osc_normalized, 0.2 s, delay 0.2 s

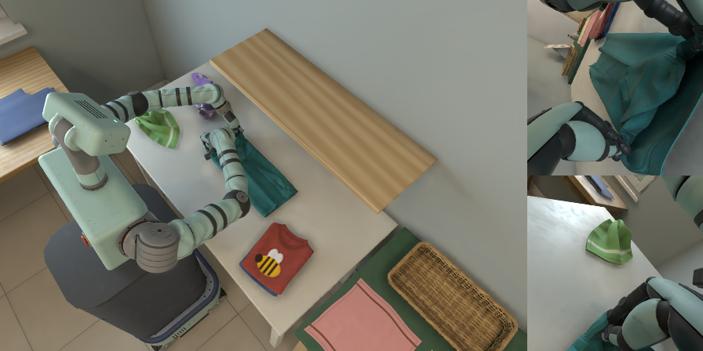R 464 151 41, 3 5 -100, -1 100 5, 0, tips 10 32 104, 18 39 104, 3 39 106. L 607 146 41, 27 0 -96, 0 100 0, 0, tips 11 -44 103, 18 -38 103, 2 -43 106. Base. Camera 66 -651 1276, 34 39 -86, 76 -65 0

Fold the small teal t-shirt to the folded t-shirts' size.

[-0.003, -0.101, 0.097, 0.039, -0.056, 0.000, 1.00, 0.000, 0.000, 0.000, 0.000, 0.000, 0.000, 0.000, 0.000, 0.000, 0.000, -0.093, 0.097, 0.000, -0.098, 0.000, 1.00, 0.000, 0.000, 0.000, 0.000, 0.000, 0.000, 0.000, 0.000, 0.000, 0.000, 0.000, 0.000]
